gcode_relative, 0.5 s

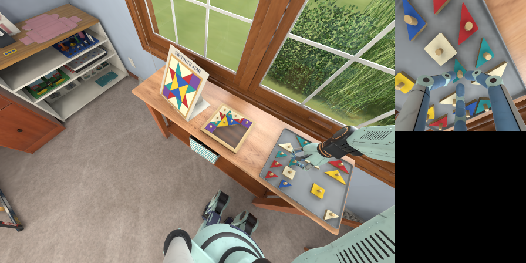R 457 -53 48, 0 0 -100, 93 37 0, 21, tips 0 -18 146, 16 9 146, -16 9 146. Base. Camera 32 247 689, 35 27 -90, 60 -80 0

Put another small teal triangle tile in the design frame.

G91 G1 X-0.7 Y-0.7 Z-14.2 A0.0 B0.0 C0.0 S9.4
M100 (thumb) 0.0 6.6 1.3
M100 (index) -5.3 -3.2 0.6
M100 (middle) 5.3 -3.4 0.6
